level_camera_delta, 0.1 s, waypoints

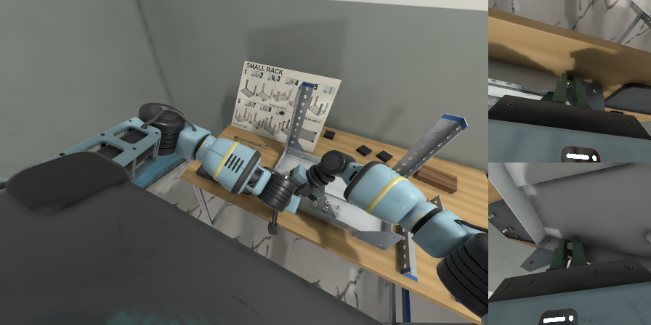R 144 551 331, -56 83 3, 75 52 -41, 12. L 124 552 304, 23 90 37, -88 3 48, 12. Base. Head 28 49. Camera 575, 0 75 66, 100 0 0

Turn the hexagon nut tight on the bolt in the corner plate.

R500499501500501500488 L500503499500501501488 B500500500 E498500
